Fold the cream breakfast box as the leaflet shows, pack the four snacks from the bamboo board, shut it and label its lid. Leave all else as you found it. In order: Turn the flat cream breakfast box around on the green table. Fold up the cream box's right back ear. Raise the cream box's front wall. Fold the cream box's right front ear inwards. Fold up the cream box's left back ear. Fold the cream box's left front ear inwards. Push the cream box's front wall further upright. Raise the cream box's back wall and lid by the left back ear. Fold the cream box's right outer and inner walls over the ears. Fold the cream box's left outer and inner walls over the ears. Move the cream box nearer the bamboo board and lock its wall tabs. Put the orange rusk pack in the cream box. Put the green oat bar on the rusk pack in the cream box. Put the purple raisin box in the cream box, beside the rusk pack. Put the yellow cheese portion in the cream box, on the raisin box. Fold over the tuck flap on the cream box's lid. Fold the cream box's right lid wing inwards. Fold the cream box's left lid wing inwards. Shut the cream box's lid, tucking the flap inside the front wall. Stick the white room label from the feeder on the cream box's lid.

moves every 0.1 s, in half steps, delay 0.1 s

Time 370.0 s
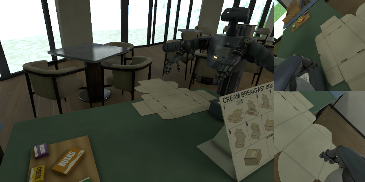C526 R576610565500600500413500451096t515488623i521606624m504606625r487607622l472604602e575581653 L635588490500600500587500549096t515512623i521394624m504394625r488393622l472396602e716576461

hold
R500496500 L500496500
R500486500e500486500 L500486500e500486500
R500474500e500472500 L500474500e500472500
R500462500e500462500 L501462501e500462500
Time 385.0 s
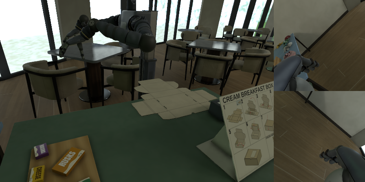C526 R372572586500600500409500459096t515488623i521606624m504606625r487607622l472604602e376543671 L407566489483598496596518522096t515512623i521394624m504394625r488393622l472396602e513540470

B541502525
B537501521
B532501517
R501498504 L500498503 B528501515
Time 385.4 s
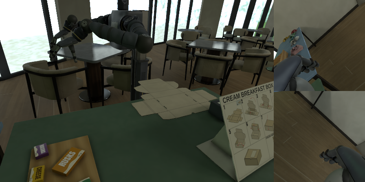C526 R359571568500600500413500451096t515488623i521606624m504606625r487607622l472604602e357543654 L401566475483598495594518529096t515512623i521394624m504394625r488393622l472396602e509540464

B523501513
B518501508
B513500505
B508500503
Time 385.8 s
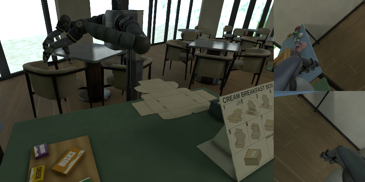C526 R352571559500600500415500448096t515488623i521606624m504606625r487607622l472604602e349543646 L398566467483598494593517533096t515512623i521394624m504394625r488393622l472396602e506540461

B503500503
B500500507
B499500514
B500500523
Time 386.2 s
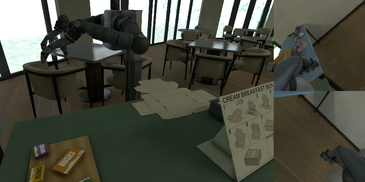C526 R351571557500600500415500447096t515488623i521606624m504606625r487607622l472604602e347543644 L398566466483598494593518534096t515512623i521394624m504394625r488393622l472396602e507540461

B500500530
R500502497 L501502499 B500500536
B500500543
L503498500 B500500550
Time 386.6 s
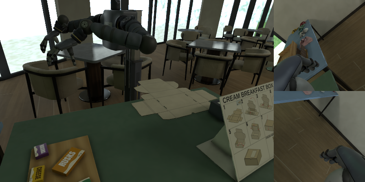C526 R356572546500600500420500440096t515488623i521606624m504606625r487607622l472604602e343543631 L411566460484598493589518542096t515512623i521394624m504394625r488393622l472396602e521540465

R501498499 B500500555
L501500499 B500500561
B500500566
R501500499 B499500571
